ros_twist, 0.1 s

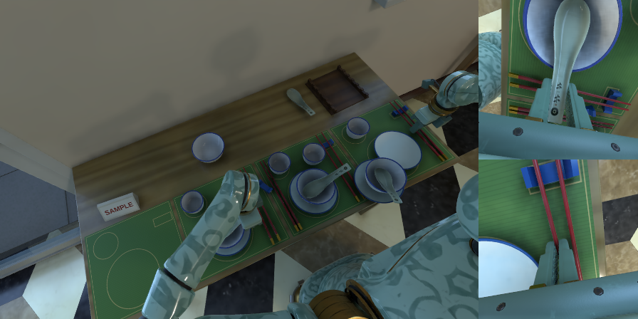R 474 -356 22, 5 0 -100, 0 -100 0, 5. L 435 296 96, -1 -2 -100, 100 -1 -1, 20. Base. Camera 267 329 784, 44 -11 -89, -41 -91 -9

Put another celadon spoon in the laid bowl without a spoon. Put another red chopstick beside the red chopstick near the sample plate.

right_twist: {linear: {x: 0.000, y: 0.001, z: -0.014}, angular: {x: 0.00, y: 0.00, z: 0.00}}
right_gripper: {position: 0.000}
left_twist: {linear: {x: -0.001, y: 0.001, z: -0.006}, angular: {x: 0.00, y: 0.00, z: 0.00}}
left_gripper: {position: 0.000}
cmd_vel: {linear: {x: 0.000, y: 0.000}, angular: {z: 0.00}}
